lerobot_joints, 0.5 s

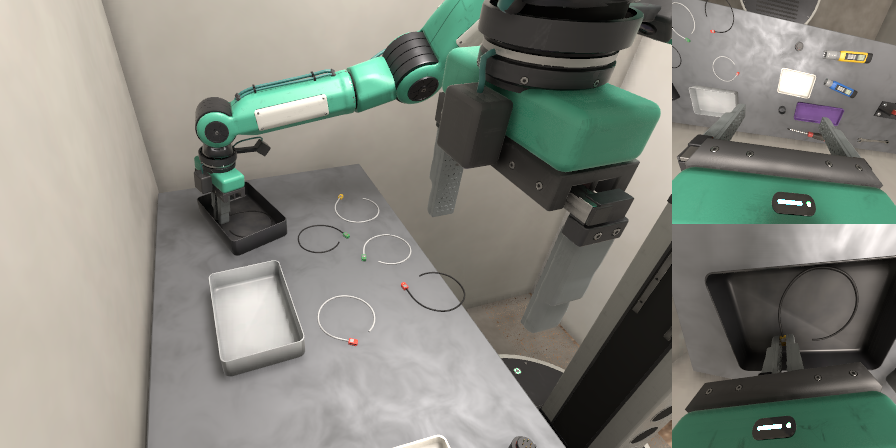R joints 31 23 -14 53 25 -75 -28, 661 -442 839, 11 -3 -99, -42 91 -8, 8. L joints 73 36 -79 118 78 -97 79, 480 111 1164, 0 0 -100, 0 100 0, 110. Torso joints 866. Camera 648 285 1350, -25 -75 -61, -95 30 1
{"right_j1.pos": 30.6, "right_j2.pos": 23.2, "right_j3.pos": -13.9, "right_j4.pos": 53.0, "right_j5.pos": 25.5, "right_j6.pos": -75.2, "right_j7.pos": -28.2, "right_grip.pos": 7, "left_j1.pos": 72.8, "left_j2.pos": 36.0, "left_j3.pos": -79.0, "left_j4.pos": 117.5, "left_j5.pos": 78.0, "left_j6.pos": -97.0, "left_j7.pos": 79.5, "left_grip.pos": 100, "t1.pos": 866.4}

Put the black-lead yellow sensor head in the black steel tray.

{"right_j1.pos": 30.5, "right_j2.pos": 23.2, "right_j3.pos": -13.7, "right_j4.pos": 52.9, "right_j5.pos": 26.0, "right_j6.pos": -75.1, "right_j7.pos": -28.5, "right_grip.pos": 21, "left_j1.pos": 72.8, "left_j2.pos": 36.0, "left_j3.pos": -79.0, "left_j4.pos": 117.5, "left_j5.pos": 78.0, "left_j6.pos": -97.0, "left_j7.pos": 79.5, "left_grip.pos": 100, "t1.pos": 866.4}
